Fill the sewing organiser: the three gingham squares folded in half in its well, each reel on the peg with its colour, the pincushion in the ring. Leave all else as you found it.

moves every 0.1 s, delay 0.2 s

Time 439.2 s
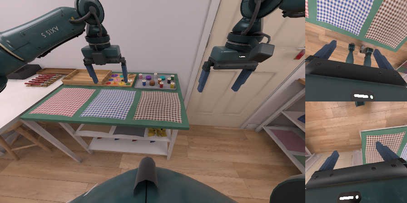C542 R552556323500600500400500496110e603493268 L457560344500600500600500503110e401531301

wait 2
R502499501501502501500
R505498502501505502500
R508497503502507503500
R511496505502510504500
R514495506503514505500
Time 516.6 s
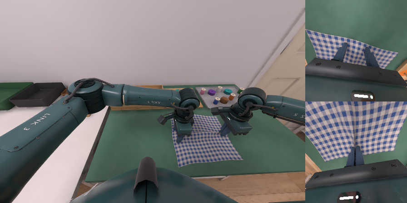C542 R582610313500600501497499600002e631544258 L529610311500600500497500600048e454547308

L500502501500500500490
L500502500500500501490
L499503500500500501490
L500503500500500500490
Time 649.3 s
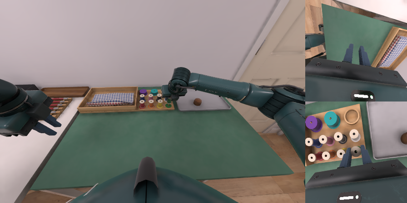C541 R522591364496587549600500509027e592548306 L417572300500599514496486599018e363535242

R500505500
R500505500
R500505500
R500505499e503498499
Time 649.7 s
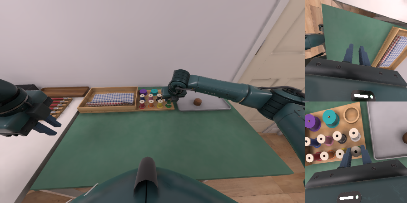C541 R522593364496587550600500509027e592549306 L417572300500599514496486599018e363535242

R500505499
R500504500
R500505500
R500504500
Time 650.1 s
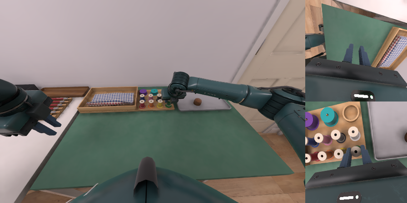C541 R522595363496587550600500510027e592549306 L417572300500599514496486599018e363535242

R500503500
R500502500
hold
hold
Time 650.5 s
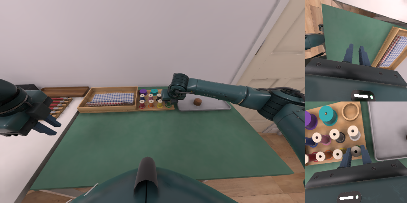C541 R522597363496587549600500509027e592549305 L417572300500599514496485599018e363535242

R500500500500500500509
hold
hold
hold
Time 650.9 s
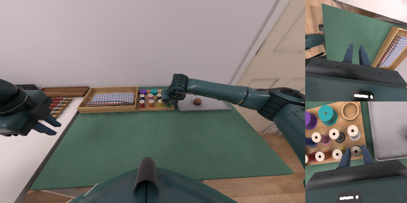C541 R522597363496587549600500509036e592550305 L417572300500599514496485599018e363535242

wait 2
R500494500
R501488500
R502481500
R504477501
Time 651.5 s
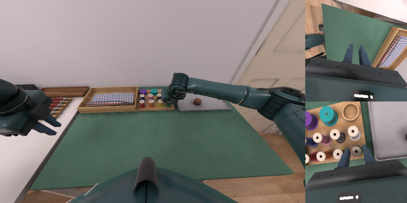C541 R522595363496587550600500509036e592549305 L417572300500599514496486599018e363535242

R514481502
R526491503500501500500
R533497505500502501500
R534500505
